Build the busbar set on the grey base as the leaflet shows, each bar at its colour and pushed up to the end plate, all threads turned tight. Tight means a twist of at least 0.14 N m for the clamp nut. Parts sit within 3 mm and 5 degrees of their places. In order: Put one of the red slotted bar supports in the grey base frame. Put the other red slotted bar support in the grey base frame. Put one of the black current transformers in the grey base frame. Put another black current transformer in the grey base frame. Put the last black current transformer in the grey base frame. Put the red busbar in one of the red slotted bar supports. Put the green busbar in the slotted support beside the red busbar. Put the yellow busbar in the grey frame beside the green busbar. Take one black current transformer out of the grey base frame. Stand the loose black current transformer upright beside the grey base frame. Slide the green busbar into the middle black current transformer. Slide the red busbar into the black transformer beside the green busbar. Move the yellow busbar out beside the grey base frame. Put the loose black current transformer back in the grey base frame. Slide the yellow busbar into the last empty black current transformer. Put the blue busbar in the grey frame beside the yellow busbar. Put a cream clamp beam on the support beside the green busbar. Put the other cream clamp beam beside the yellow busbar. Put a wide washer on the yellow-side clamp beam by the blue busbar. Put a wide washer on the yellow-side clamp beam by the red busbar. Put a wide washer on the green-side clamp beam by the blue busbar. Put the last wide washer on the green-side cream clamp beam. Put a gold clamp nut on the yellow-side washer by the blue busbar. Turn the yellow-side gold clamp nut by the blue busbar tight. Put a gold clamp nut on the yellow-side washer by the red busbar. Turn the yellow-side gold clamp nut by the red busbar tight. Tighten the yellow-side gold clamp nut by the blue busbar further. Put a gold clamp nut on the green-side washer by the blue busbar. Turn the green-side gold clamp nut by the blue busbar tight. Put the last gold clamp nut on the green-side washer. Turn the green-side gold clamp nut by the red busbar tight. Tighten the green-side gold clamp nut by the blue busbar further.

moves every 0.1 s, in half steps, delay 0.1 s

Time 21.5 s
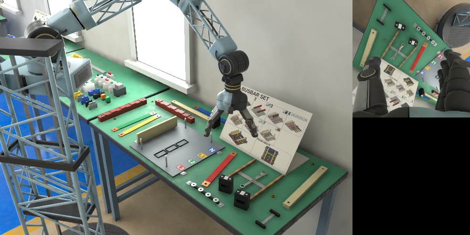C530 R549692553501600500403501524152t500408676i530590678m500590678r470590678e482557621

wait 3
R500498500e498502500
Re496504501
hold
Re496506502
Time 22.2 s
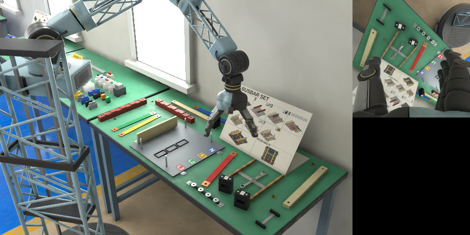C530 R549692553500600500403500524152t500408676i530590678m500590678r470590678e481558621

Re494508503
Re492510503
Re492508501
Re492510503
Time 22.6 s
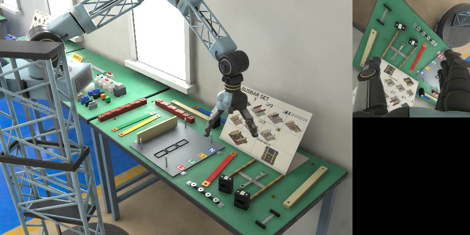C530 R549692553501600500403501524152t500408676i530590678m500590678r470590678e480560622

Re490512503
Re490514503
Re490514503
Re488514502
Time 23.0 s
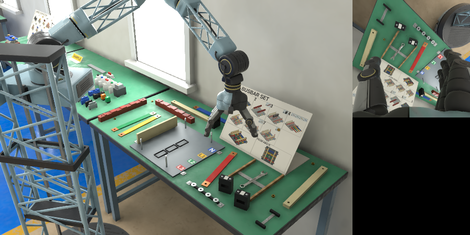C530 R549692553501600500403501524152t500408676i530590678m500590678r470590678e478563622

Re488518502
Re488520504
Re488518502
Re486520502
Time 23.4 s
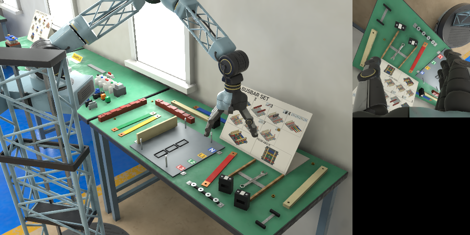C530 R549692553501600500403501524152t500408676i530590678m500590678r470590678e476566623

Re486522502
Re486522502
Re486522502
Re486524502
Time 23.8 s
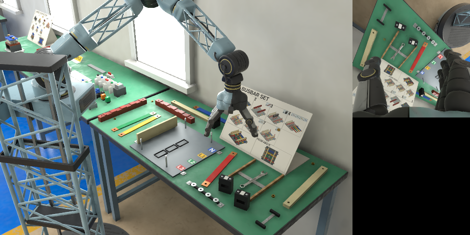C530 R549692553501600500403501524152t500408676i530590678m500590678r470590678e472571623

Re486524500
Re486524500
Re486524500
Re486524500
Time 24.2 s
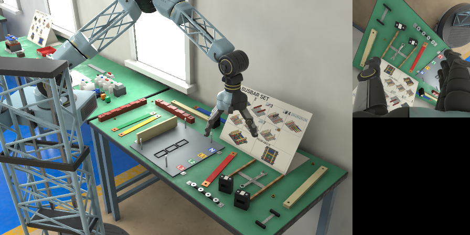C530 R549692553501600500403501524152t500408676i530590678m500590678r470590678e470575623

Re488526500
Re488526500
Re488526500
Re488526498
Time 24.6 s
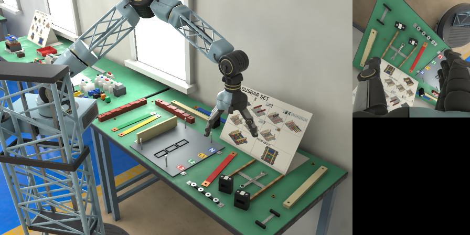C530 R549692553501600500403501524152t500408676i530590678m500590678r470590678e467580623

Re488526498
R502500500e488526498
Re488526498
Re488528498
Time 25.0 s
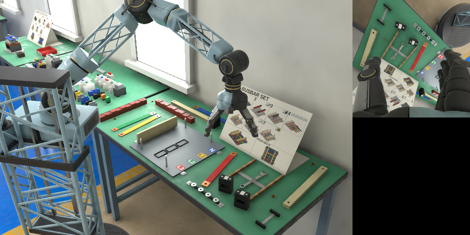C530 R549692553501600500403501524152t500408676i530590678m500590678r470590678e464586623

Re488528500
Re490528499
Re490526497
Re489526495
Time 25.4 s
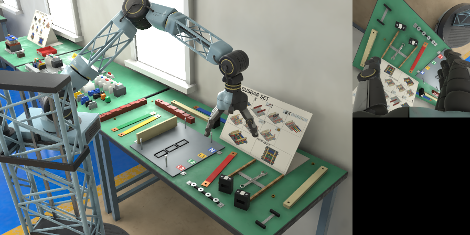C530 R549692553501600500403501524152t500408676i530590678m500590678r470590678e461592623

Re489528495
Re490530497
Re492526497
Re494520497
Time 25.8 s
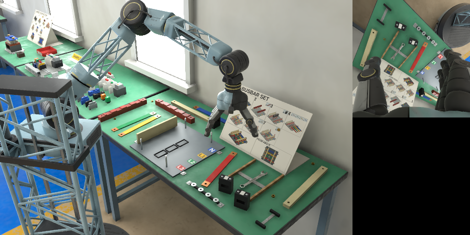C530 R549692553501600500403501524152t500408676i530590678m500590678r470590678e459597622

Re494518497
R500502500e496516497
Re496516497
R500502500
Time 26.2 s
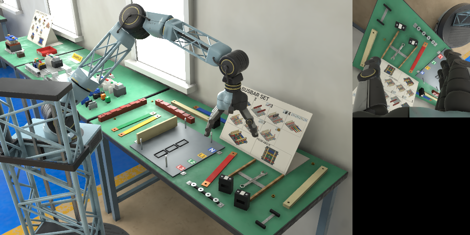C530 R549692553501600500403501524152t500408676i530590678m500590678r470590678e457601621

Re498512498
hold
Re498510498
hold
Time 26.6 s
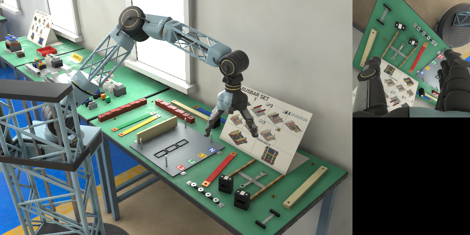C530 R549692553500600500403500524152t500408676i530590678m500590678r470590678e457604621

hold
hold
hold
R493506521500506500500t500501500i500499500m500499500r500499500
R484514544500514502500t500505500i500495500m500495500r500495500
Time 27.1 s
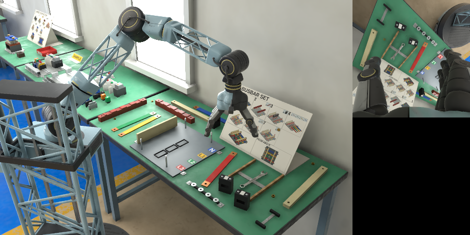C530 R549692553500600500403500524152t500408676i530590678m500590678r470590678e456604622

R475518570501522504500t500508500i500492500m500492500r500492500
R472522582501526504500t500510500i500490500m500490500r500490500
R468526593501524504500t500510499i500490499m500490499r500490499
R466526595501520504500t500509499i500490499m500490499r500490499e462508565
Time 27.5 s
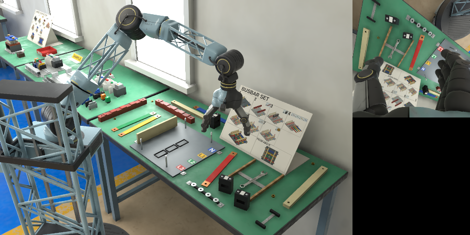C530 R544696566499600501407499538142t500416677i530581679m500581679r470581679e452604630

R466524597502516504500t500507500i500490500m500490500r500490500e464522577
R466524597502512502500t500506500i500490500m500490500r500490500e471550601
R464526597500508502500t500507500i500489500m500489500r500489500e473572616
R466526595500506502500t500507500i500489500m500489500r500489500e473586616
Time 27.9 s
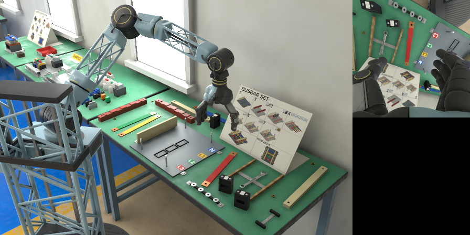C530 R536702589498600502413497550117t500426676i530567678m500567678r470567678e442614654

R471522584500506502500t500508499i500489500m500489500r500489500e475590602
R474520576500506502500t500508499i500489500m500489500r500489500e479594589
R476518566502504502500t500509500i500489500m500489500r500489500e484596577
R481516553502502502500t500510500i500488500m500488500r500488500e490592562
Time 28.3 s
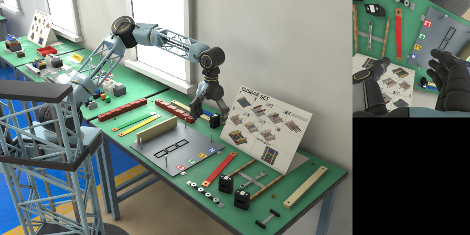C530 R531706606497600501416497554097t500434676i530555678m500555678r470555678e438628671

R483514541502502502500t500510500i500488500m500488500r500488500e496588549
R487510538502504502500t500511500i500488500m500488500r500488500e499590542
R487510538500504502500t500510500i500489500m500489500r500489500e503598538
R488510534500504502500t500510500i500495500m500495500r500495500e508606531
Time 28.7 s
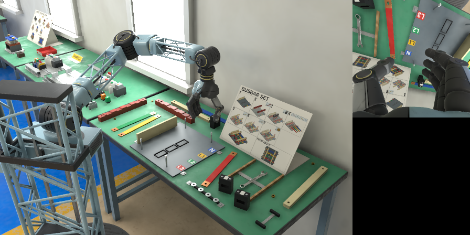C530 R527709616497600502417496555072t500445676i530541678m500541678r470541678e436648683

R489510526t500511500i500496500m500496500r500496500e511602523
R492508519502502502500t500512500e516594512
R494506515502504502500t500501500i500499500m500499500r500499500e525606503
R494506517t500506499i500496499m500496499r500496499e528618496
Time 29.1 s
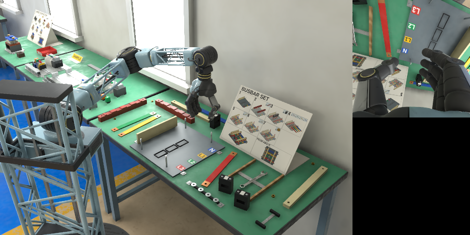C530 R525710623496600502418496557054t500457676i530534678m500534678r470534678e437670689

R494506513t500502500i500499500m500499500r500499500e518582496
R495504505t500505500e510532499
Rt500502500i500500501m500500501r500500501e504502498
Rt500510498i500495499m500495499r500495499
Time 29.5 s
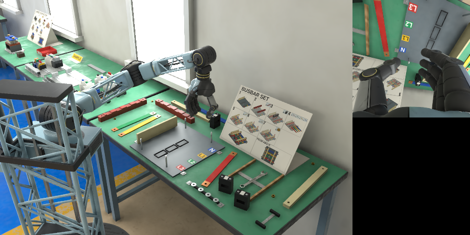C530 R523711626496600502419496558048t500461676i530533678m500533678r470533678e441687688

Rt500501500i500501500m500501500r500501500
R500500500t500501500i500502500m500502500r500502500
hold
hold
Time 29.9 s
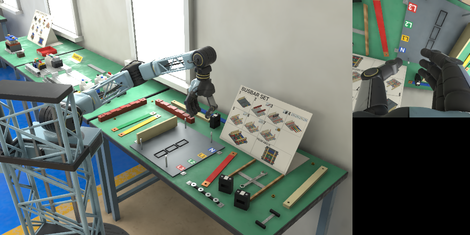C530 R523711626496600503419495558044t500465675i530533678m500533678r470533678e441687688

hold
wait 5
R486504516502488500500e474480516
R468510534502476502500e449462529
R450514553500464502500e417432541
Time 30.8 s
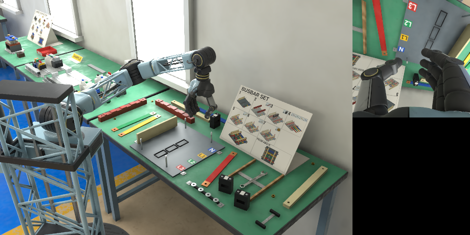C530 R522712628495600504415494553045t500465675i530533678m500533678r470533678e439685689

R442518562501454504500e397408542
R433520571501448504500e385390533
R429520576501448504500e384394523
R429522578499448504500e394434520
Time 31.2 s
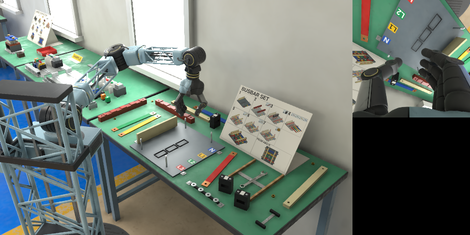C530 R507717644491600502402491517045t500465675i530533678m500533678r470533678e412661699

R431522576499446504500e402480523
R431522576499446506500e410500522
R431522576499448506500e412502518
R431522576499448506500e413502513
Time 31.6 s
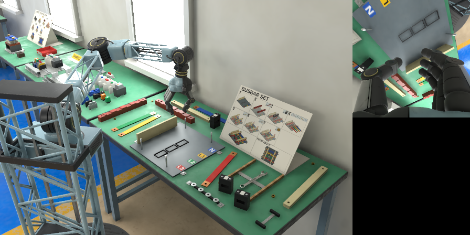C530 R494721658488599498402488482045t500465675i530533678m500533678r470533678e397659702

R431524576499446506500e411506512
R431522576499446504500e410508508
R431522576499448504500e410506504
R431522576499448504500e413510501
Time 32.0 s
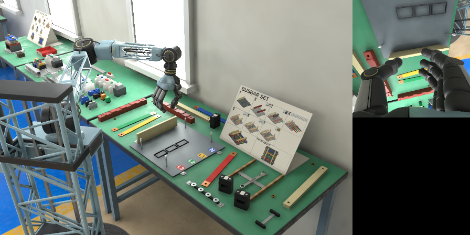C530 R477727677487599490420484442045t500465675i530533678m500533678r470533678e372660705

R431524576497448504500
R431524576497448504500
R431522574496448502500e416508491
R431522574496448502500e416514489
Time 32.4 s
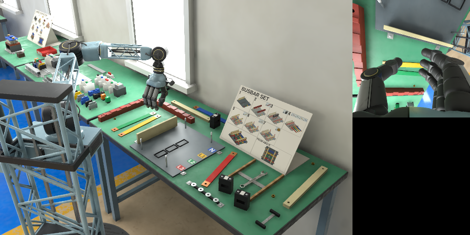C530 R462732693490598483449480416045t500465675i530533678m500533678r470533678e354662704

R429522576496448502500e420514486
R429522576496448502500e423512484
R429524576496448502500e425512482
R429524574496446501500e429510479
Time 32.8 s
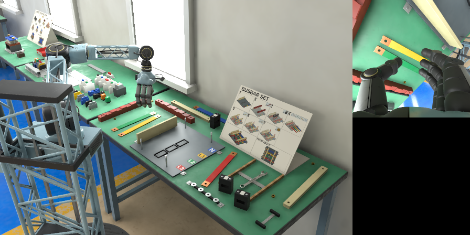C530 R447737709497597476486476404045t500465675i530533678m500533678r470533678e337666701

R431522574496446501500e433512479
R431522574496448501500e437514478
R431524576498448500500e436516476
R429524574498448500500e440516476
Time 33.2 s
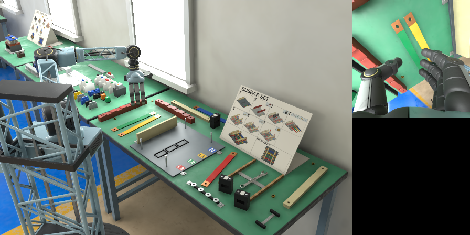C530 R433742725507596474525473407045t500465675i530533678m500533678r470533678e322669696

R429522572496448499500e444514475
R434522569498450498500e451512476
R442520562498456498500e457516479
R459522542500470498500
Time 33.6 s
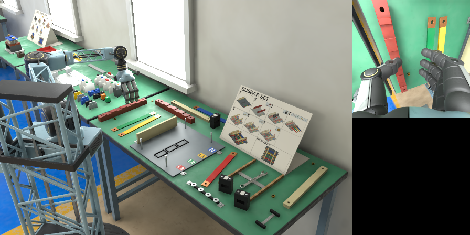C530 R420746739516595475553470421045t500465675i530533678m500533678r470533678e314671692

R477526523500482500500
R491518509
hold
R500500500
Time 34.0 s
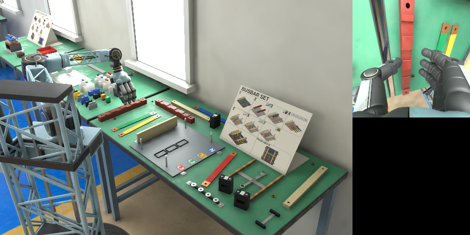C530 R415750744520595476562469428045t500465675i530533678m500533678r470533678e310674690

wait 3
Re502482498
Re508456497
Re516434496
Re517430494
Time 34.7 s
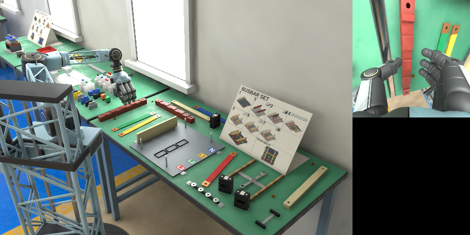C530 R415751744519595476562469428045t500465675i530533678m500533678r470533678e311670690

Re521430493
Re523432493
Re527434492
Re529438492
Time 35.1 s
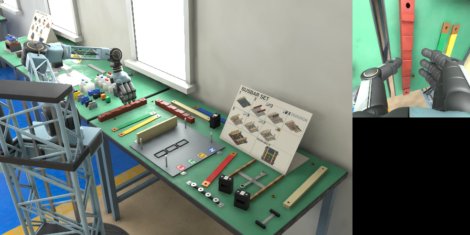C530 R415750744519595476562469428045t500465675i530533678m500533678r470533678e315655689

Re531440492
R500498500e535440491
Re535444491
Re537448491
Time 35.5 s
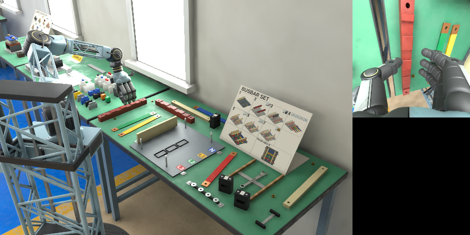C530 R416750744519595476562469428045t500465675i530533678m500533678r470533678e323642687

Re539450491
Re541452491
Re543454490
R498500500e543458490
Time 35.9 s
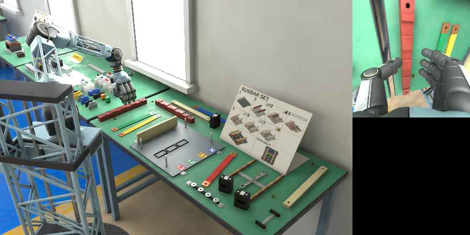C530 R416750744520595476562469428045t500465675i530533678m500533678r470533678e331631686

Re543460490
Re543462492
R500498500500498500500e545464492
Re545468492
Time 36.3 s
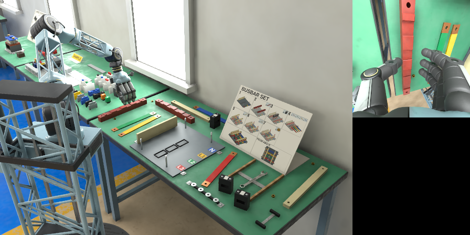C530 R415750744520595476562469428045t500465675i530533678m500533678r470533678e343621683

R500500500500500500500e547470492
R500500500e547472492
Re547476492
Re547478492
